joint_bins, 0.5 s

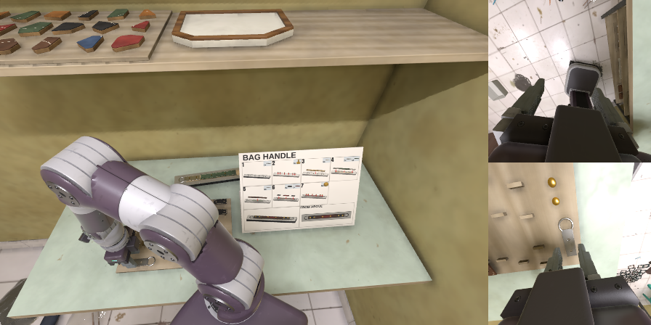R joints -4 30 30 101 0 19 151, 415 -163 52, 0 0 -100, -54 84 0, 33. L joints 5 4 32 108 0 37 -5, 381 219 182, 0 0 -100, 0 -100 0, 94. Torso joints 730. Base. Head -64 47. Camera -22 -71 786, 30 -62 -73, -90 -44 0

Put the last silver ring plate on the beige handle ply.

127 134 129 124 128 125 128 90 128 128 128 128 128 128 128 255 128 128 128 128 128 128
